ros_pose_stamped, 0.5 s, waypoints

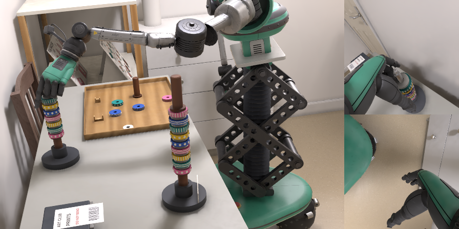R 7 -357 518, -69 16 -70, 60 -42 -68, 96, tips 15 -12 123, 21 106 124, 4 106 125, -13 107 122, -28 104 102. L 683 532 982, 34 -12 -93, -34 -94 0, 69, tips 15 10 124, 15 -104 124, 6 -43 74, -10 -41 65, -21 -39 59. Base. Camera 242 1763 1460, 5 -91 -41, -100 -2 -7
right_pose: {position: {x: 0.0070, y: -0.3573, z: 0.5181}, orientation: {x: -0.794, y: -0.469, z: 0.280, w: 0.266}}
right_gripper: {position: 0.0960}
right_thumb: {thumb_x: 0.0150, thumb_y: -0.0121, thumb_z: 0.1231}
right_index: {index_x: 0.0211, index_y: 0.1057, index_z: 0.1242}
right_middle: {middle_x: 0.0040, middle_y: 0.1063, middle_z: 0.1253}
right_ring: {ring_x: -0.0125, ring_y: 0.1067, ring_z: 0.1216}
right_little: {little_x: -0.0281, little_y: 0.1044, little_z: 0.1022}
left_pose: {position: {x: 0.6834, y: 0.5325, z: 0.9818}, orientation: {x: 0.968, y: -0.168, z: 0.182, w: 0.030}}
left_gripper: {position: 0.0688}
left_thumb: {thumb_x: 0.0152, thumb_y: 0.0104, thumb_z: 0.1236}
left_index: {index_x: 0.0153, index_y: -0.1036, index_z: 0.1244}
left_middle: {middle_x: 0.0064, middle_y: -0.0433, middle_z: 0.0741}
left_ring: {ring_x: -0.0098, ring_y: -0.0408, ring_z: 0.0654}
left_little: {little_x: -0.0213, little_y: -0.0389, little_z: 0.0595}
base: {forward: 0.0000, left: 0.0000, turn_left: 0.000}

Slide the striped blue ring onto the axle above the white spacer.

right_pose: {position: {x: 0.0071, y: -0.3570, z: 0.5182}, orientation: {x: -0.794, y: -0.469, z: 0.280, w: 0.266}}
right_thumb: {thumb_x: 0.0149, thumb_y: -0.0120, thumb_z: 0.1231}
right_index: {index_x: 0.0211, index_y: 0.1056, index_z: 0.1243}
right_ring: {ring_x: -0.0126, ring_y: 0.1067, ring_z: 0.1216}
left_pose: {position: {x: 0.6148, y: 0.5154, z: 0.9707}, orientation: {x: 0.968, y: -0.168, z: 0.182, w: 0.030}}
left_gripper: {position: 0.0369}
left_thumb: {thumb_x: 0.0154, thumb_y: -0.0107, thumb_z: 0.1244}
left_index: {index_x: 0.0154, index_y: -0.0823, index_z: 0.1252}
left_middle: {middle_x: 0.0065, middle_y: -0.0433, middle_z: 0.0742}
left_ring: {ring_x: -0.0099, ring_y: -0.0403, ring_z: 0.0659}
left_little: {little_x: -0.0206, little_y: -0.0390, little_z: 0.0594}
base: {forward: 0.0003, left: 0.0001, turn_left: 0.000}
